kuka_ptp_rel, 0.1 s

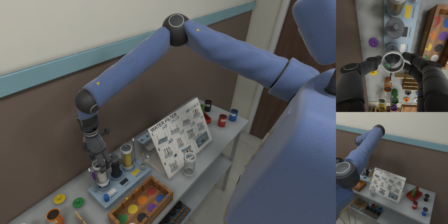R joints 107 -10 -121 82 -58 21 1, 732 266 1044, 0 0 -100, -100 -5 0, 49, tips 0 -36 176, 15 35 178, -15 37 178. Torso joints 844. Base. Camera 51 558 1822, 54 -60 -58, -74 -68 2

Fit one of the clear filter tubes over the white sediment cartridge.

PTP_REL {A1 -0.17, A2 -0.07, A3 -0.08, A4 -0.13, A5 0.05, A6 -0.09, A7 -0.05}
GRIP(33.9)
